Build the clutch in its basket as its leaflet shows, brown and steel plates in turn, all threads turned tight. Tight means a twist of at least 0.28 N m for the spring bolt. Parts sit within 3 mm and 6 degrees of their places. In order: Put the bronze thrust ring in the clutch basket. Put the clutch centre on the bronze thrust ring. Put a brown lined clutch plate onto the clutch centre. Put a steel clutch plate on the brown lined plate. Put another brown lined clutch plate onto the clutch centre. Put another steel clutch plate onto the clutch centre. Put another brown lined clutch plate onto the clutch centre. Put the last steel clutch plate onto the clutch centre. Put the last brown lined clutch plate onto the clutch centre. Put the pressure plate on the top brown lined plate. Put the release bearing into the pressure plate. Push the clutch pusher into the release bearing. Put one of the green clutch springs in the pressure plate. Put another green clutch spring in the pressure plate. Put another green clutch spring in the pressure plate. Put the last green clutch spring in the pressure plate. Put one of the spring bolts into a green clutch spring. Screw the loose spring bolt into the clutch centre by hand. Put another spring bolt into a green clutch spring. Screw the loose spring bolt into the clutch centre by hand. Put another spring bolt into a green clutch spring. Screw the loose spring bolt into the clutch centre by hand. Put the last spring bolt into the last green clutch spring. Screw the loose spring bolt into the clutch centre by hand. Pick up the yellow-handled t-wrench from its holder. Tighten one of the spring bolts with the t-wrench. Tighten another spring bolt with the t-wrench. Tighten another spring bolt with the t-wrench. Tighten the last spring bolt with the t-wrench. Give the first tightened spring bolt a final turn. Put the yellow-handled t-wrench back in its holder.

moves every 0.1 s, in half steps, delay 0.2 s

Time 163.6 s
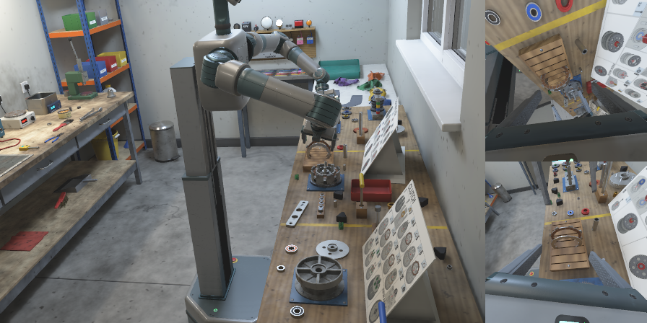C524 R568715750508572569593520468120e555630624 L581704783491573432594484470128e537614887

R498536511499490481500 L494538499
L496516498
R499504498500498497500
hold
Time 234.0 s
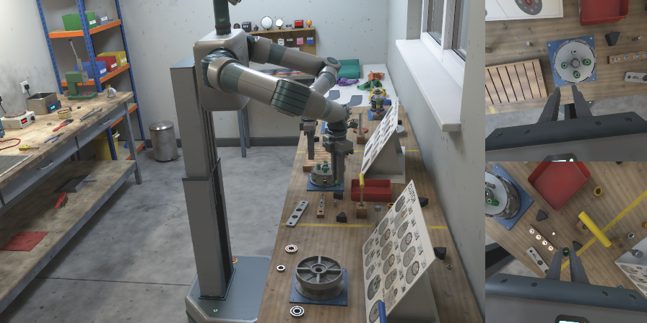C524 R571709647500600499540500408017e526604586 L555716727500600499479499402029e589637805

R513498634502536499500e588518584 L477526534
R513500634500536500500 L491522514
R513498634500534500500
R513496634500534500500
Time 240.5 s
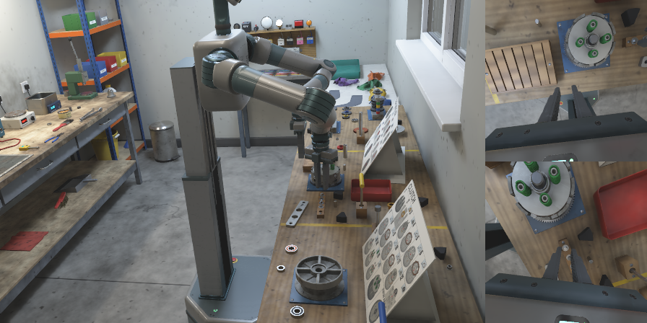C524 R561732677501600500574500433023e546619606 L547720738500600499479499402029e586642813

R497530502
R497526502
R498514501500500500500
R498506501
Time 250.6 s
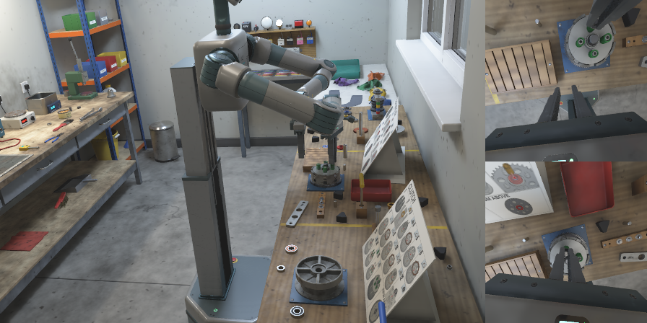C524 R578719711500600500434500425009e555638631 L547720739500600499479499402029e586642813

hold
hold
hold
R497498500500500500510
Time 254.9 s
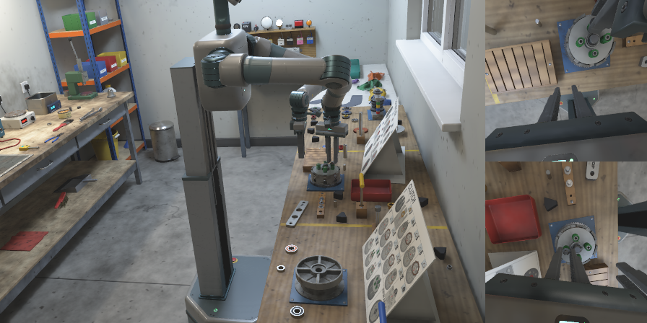C524 R578719711500600500413500550009e568602643 L547720739500600499479499402029e586642813

R497498500500526500500
R497498500500572500500
R497498500500616500500
R497498500500638500500e493528483
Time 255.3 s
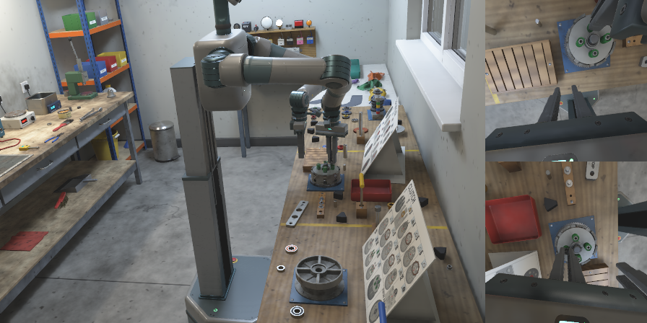C524 R578719711500600500415500552009e568602643 L547720739500600499479499402029e586642813

R497498500500644500500
R496498501500644500500
R496498501500644500500
R496500501500644500500e491530484
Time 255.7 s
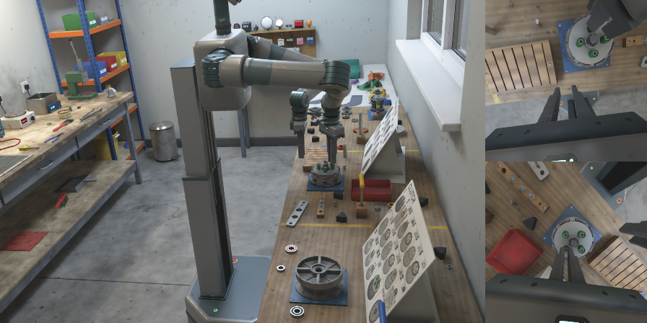C524 R577719712500600500472500596009e567607640 L547720739500600499479499402029e586642813

R496500501500646500500
R496500501500646500500
R497500502500646500500
R498500501500644500500
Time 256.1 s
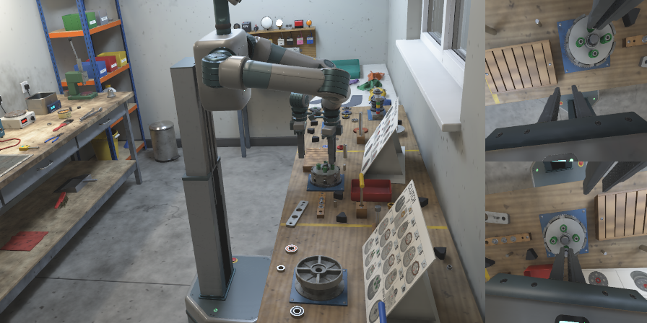C524 R577719712500600500556500583009e565612638 L547720739500600499479499402029e586642813

R498500501500644500500e488536487
R498500501500644500500
R498500501500644500500
R498500501500644500500
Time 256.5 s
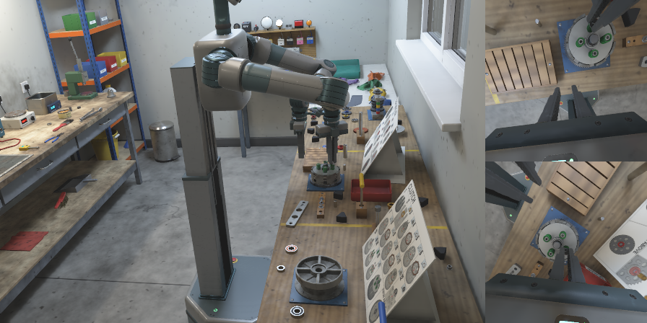C524 R578719712500600500599500511009e563619635 L547720739500600499479499402029e586642813

R498500501500646500500
R498500501499646498500e484542492
R497500500499646498500
R497500500499644498500
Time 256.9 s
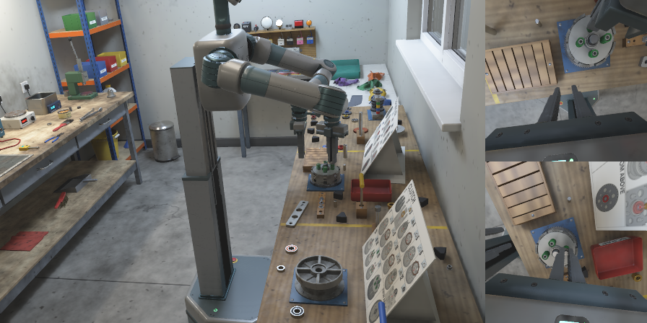C524 R578719712499600500572500431009e560626633 L547720739500600499479499402029e586642813

R497500500500644500500e481542491
R497500500502644499500
R497500500502644499500
R497500500500646500500
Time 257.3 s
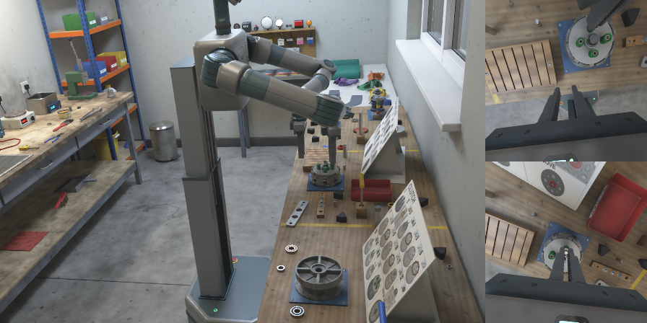C524 R578719712500600500493500400009e557633632 L547720739500600499479499402029e586642813

R497500500500620500500
R497500500500572500500
R498500501500530500500
Re503496500
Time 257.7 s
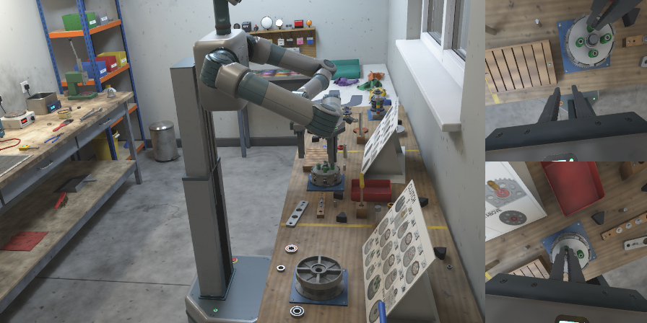C524 R578719711500600500421500439009e553642631 L547720739500600499479499402029e586642813

hold
hold
hold
R498500501500498500510
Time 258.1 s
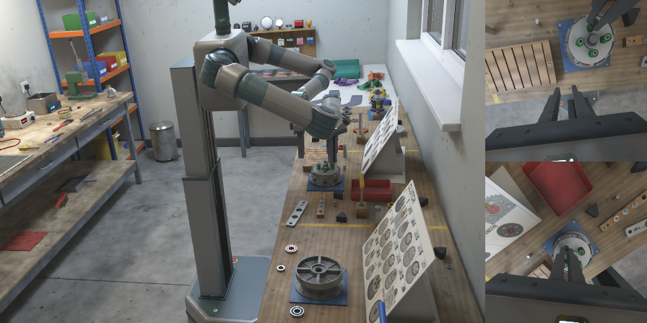C524 R578719711500600500413500450009e553642631 L547720739500600499479499402029e586642813

hold
R497498500
hold
R497496500500474500500
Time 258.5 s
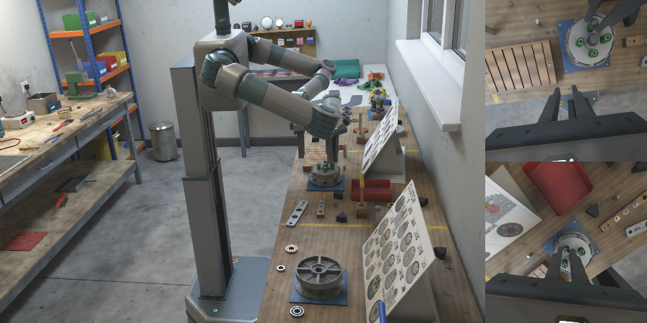C524 R578719712500600500414500450019e553642631 L547720739500600499479499402029e586642813

R497498500500428500500
R498498501500386500500
R498498501502362499500e521452502
R498498501502356499500
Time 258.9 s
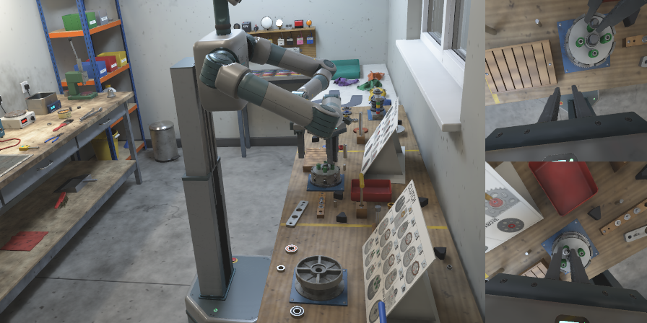C524 R578719711500600500422500437019e554641631 L547720739500600499479499402029e586642813

R497498502500356500500
R497498502500356500500
R497498502500356500500
R497498500501354502500e517454507
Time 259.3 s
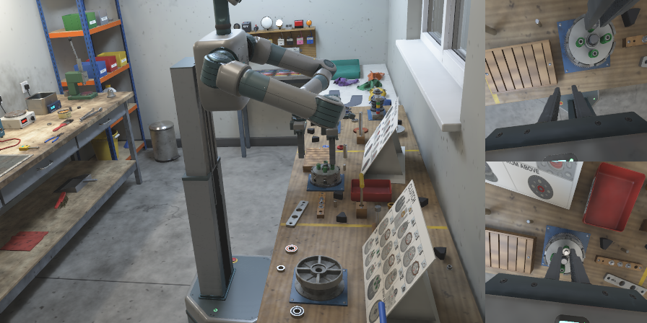C524 R578719712500600500506500400019e558631632 L547720739500600499479499402029e586642813

R497498500500354500500
R497496500500356500500
R496498501500356500500
R496498501501356502500
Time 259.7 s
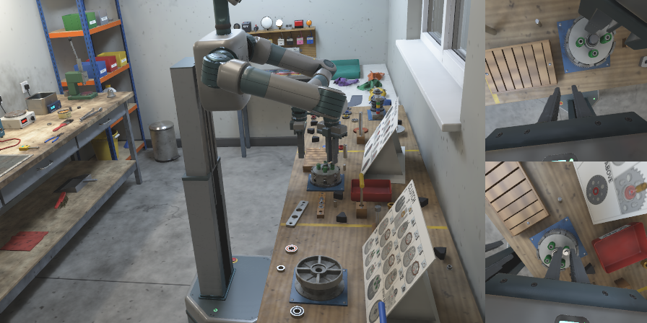C524 R578719712500600500573500432019e561625633 L547720739500600499479499402029e586642813

R496498498501356502500e514460512
R496498498500356500500
R498498497500354500500
R496498498500354500500
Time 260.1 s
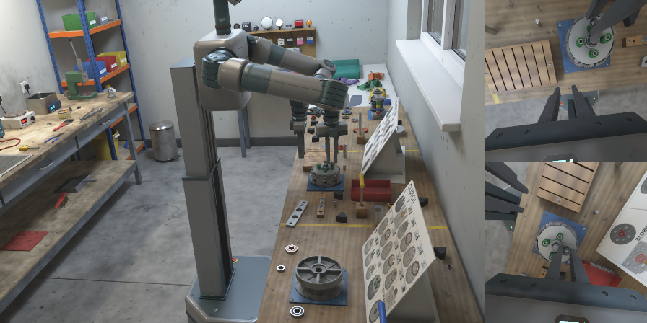C524 R577719712500600500597500523019e564617636 L547720739500600499479499402029e586642813

R496498498500354500500
R497498500500356500500e511466519
R498498497500356500500
R499498498500356500500
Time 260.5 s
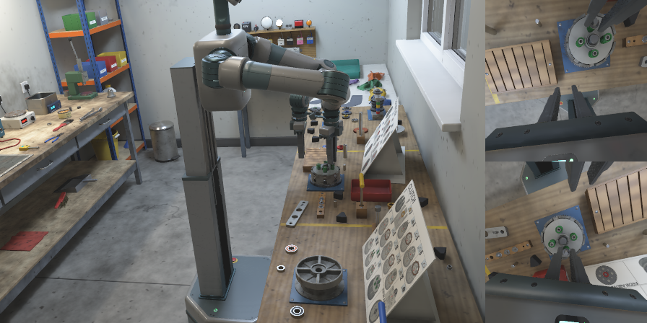C524 R577719712500600500554500584019e565613638 L547720739500600499479499402029e586642813

R499498498500356500500
R499498498500356500500e508468519
R499498498500356500500
R499498498500380500500
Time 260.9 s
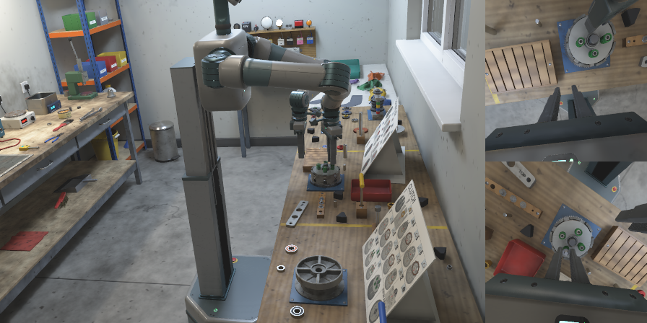C524 R577719711500600500471500596019e567607640 L547720739500600499479499402029e586642813

R499498498500426500500
hold
hold
hold
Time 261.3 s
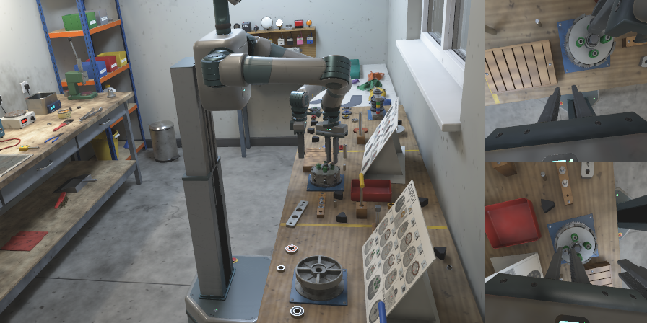C524 R577719711500600500415500552019e568602643 L547720739500600499479499402029e586642813

hold
R497498500500500500481
hold
hold
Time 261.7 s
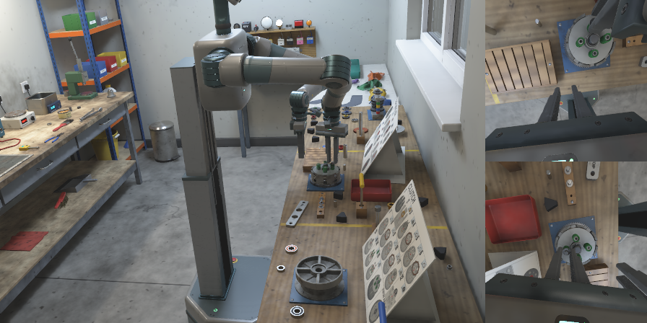C524 R578719711500600500413500549019e568602643 L547720739500600499479499402029e586642813

hold
R497498500500526500500
R497498500500574500500
R497498500500616500500
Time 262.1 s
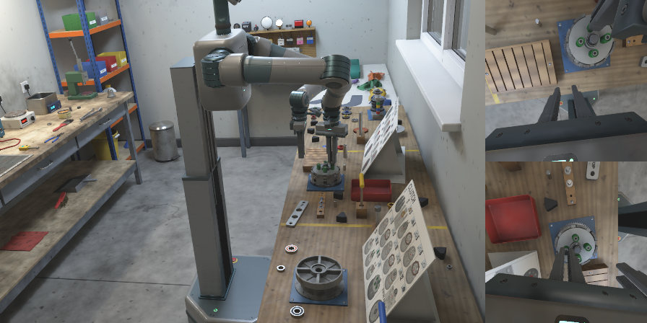C524 R577719711500600500413500550009e568602643 L547720739500600499479499402029e586642813

R498500501500638500500e495528489
R498500501500642500500
R498500501500644500500
R498500501500646500500
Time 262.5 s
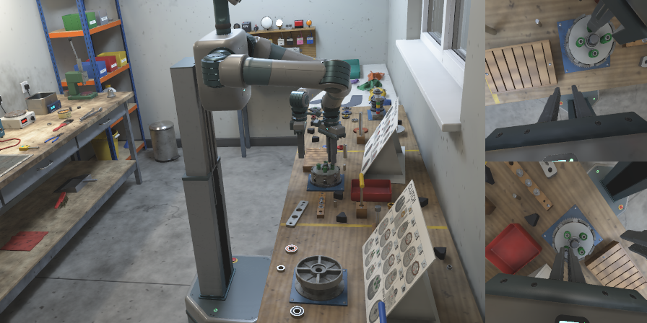C524 R577719711500600500462500592009e567606641 L547720739500600499479499402029e586642813

R498500501500646500500
R498500501500646500500e491534487
R498500501500644500500
R498500501500644500500
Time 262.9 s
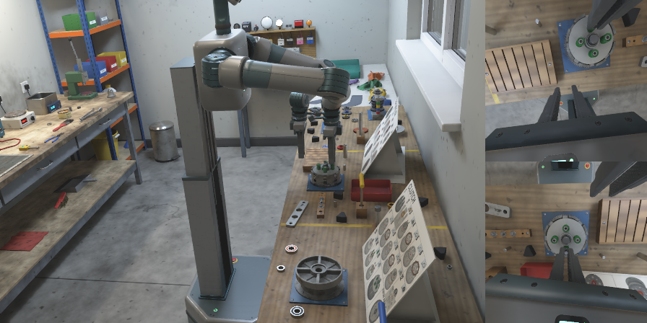C524 R577719712500600500546500589009e565611638 L547720739500600499479499402029e586642813

R498500501500644500500
R498500501500646500500e488538487
R498500501500646500500
R498500501500646500500
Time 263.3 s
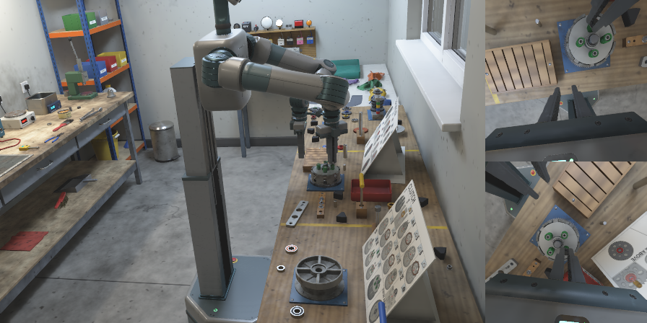C524 R578719712500600500598500522009e564617636 L547720739500600499479499402029e586642813

R498500501500644500500
R500500500500644500500e485538489
R500500500500644500500
R499500498500644500500
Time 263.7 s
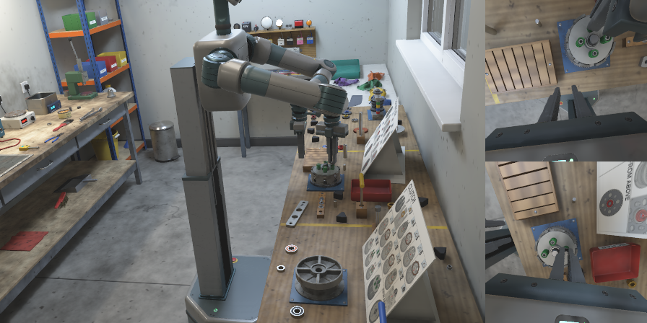C524 R578719712500600500579500439009e561624634 L547720739500600499479499402029e586642813

R499500498499644498500
R497500500499646498500
R497500500500646500500e482544496
R497500500500646500500
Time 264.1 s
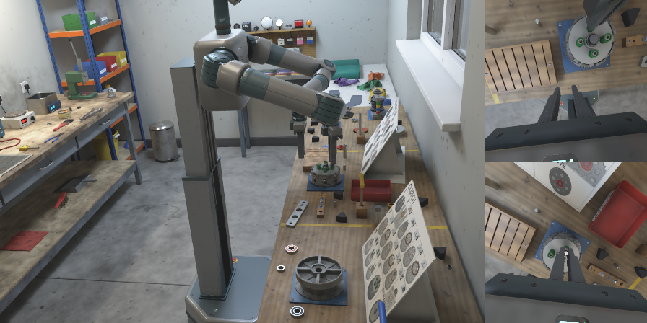C524 R578719712500600500504500400009e558631632 L547720739500600499479499402029e586642813

R497500500500644500500
R497500500500618500500
R498500501500572500500
hold
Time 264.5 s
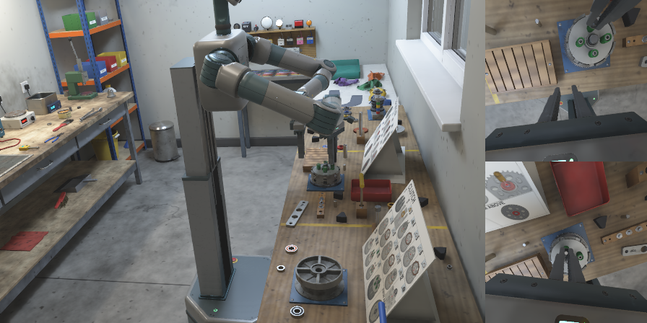C524 R578719711500600500421500439009e554641631 L547720739500600499479499402029e586642813

hold
hold
hold
R498500501500500500510
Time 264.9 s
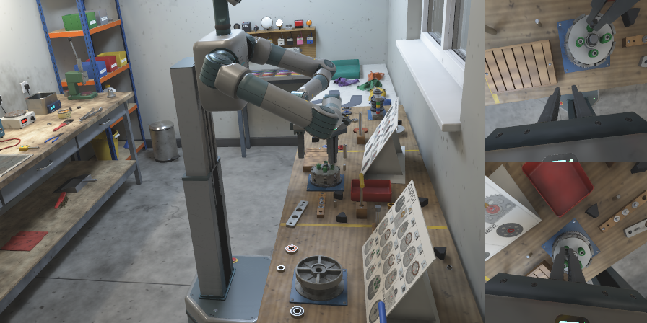C524 R578719711500600500414500450009e553642631 L547720739500600499479499402029e586642813

hold
hold
R497498500
R497498500502474499500
R497496500502430499500
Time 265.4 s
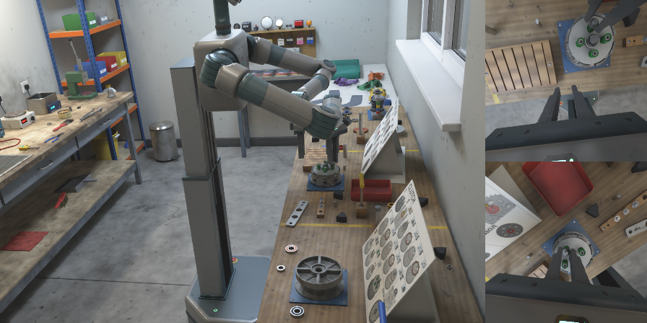C524 R578719711500600500413500450019e553642631 L547720739500600499479499402029e586642813

R498498501500388500500e518460502
R498496501500368500500
R498498501500362500500
R497498502500362500500e521452505
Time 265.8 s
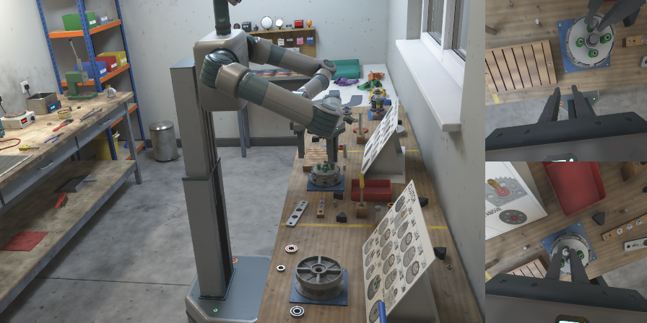C524 R578719711500600500435500424019e555639631 L547720739500600499479499402029e586642813

R497498502502360499500
R497498502502360499500
R496498501500362500500
R497498500500362500500e518458512
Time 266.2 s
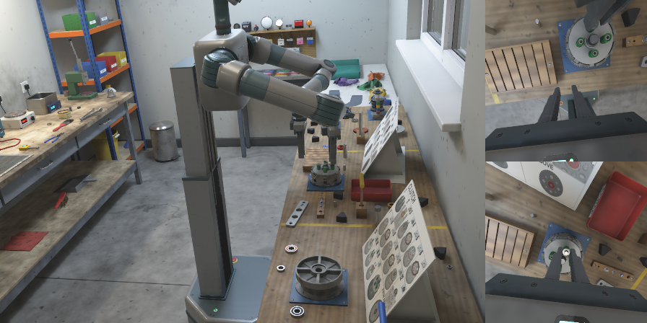C524 R578719712500600500512500401019e558631632 L547720739500600499479499402029e586642813

R497498500500362500500
R496498501501360502500
R496498501500360500500
R496498501500362500500
